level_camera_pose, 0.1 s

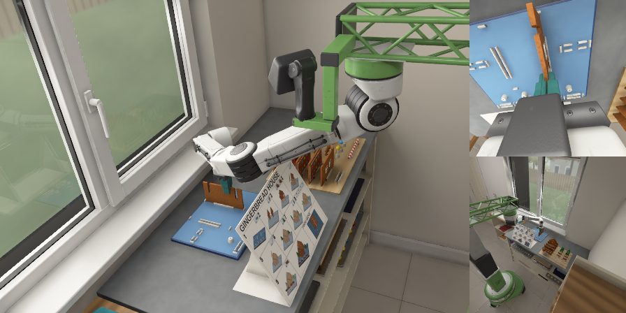R -130 953 1340, 0 100 0, 46 0 89, 6. Base. Camera 1052, -6 52 85, 99 11 0
R467738585500600500546500589006 B500500500

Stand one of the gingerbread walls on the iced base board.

R468739585500600500546500589000
